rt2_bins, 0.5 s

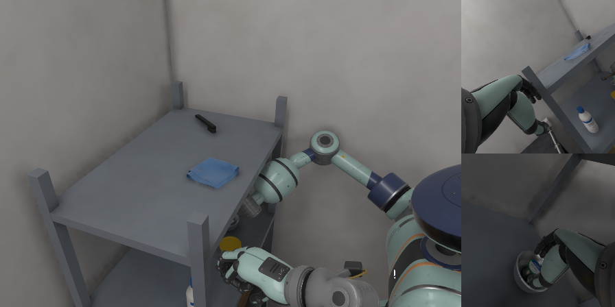R 651 -236 50, 17 -19 -97, 69 -68 26, 47, tips 15 15 124, 24 77 125, 7 78 125, -10 41 66. L 414 272 388, 45 -12 -88, -85 23 -47, 53, tips 15 -13 125, 24 -80 125, 6 -81 125, -10 -40 66. Camera 284 659 911, 31 -79 -52, -93 -37 0

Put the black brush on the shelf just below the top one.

0 105 149 171 100 107 149 133 128 129 128 128 128 128 128 128 128 128 128 128 128 128 128 128 128 128 114 128 128 128 128 128 128 128 128 128 128 128 128
